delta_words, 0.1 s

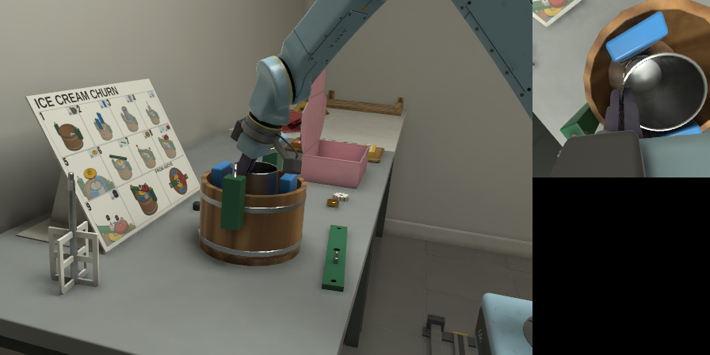R -28 261 886, -32 93 20, 53 0 85, 4. Base. Camera 407, 2 28 96, 100 -7 0

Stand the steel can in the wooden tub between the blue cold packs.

R right 1 down 11 near 1 tipaway 0 close 3
